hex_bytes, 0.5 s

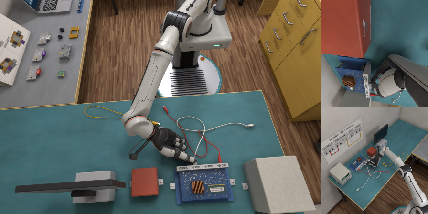R 94 792 129, 88 7 -47, 0 99 16, 0, tips 15 56 175, 23 78 179, 9 64 90, -15 62 79, -31 59 72. Base. Camera 841, -4 90 44, 100 4 0

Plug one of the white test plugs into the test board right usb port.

7D48147BC800800800FFF7F77F08037FE80F805800800800800800800800800800804800802
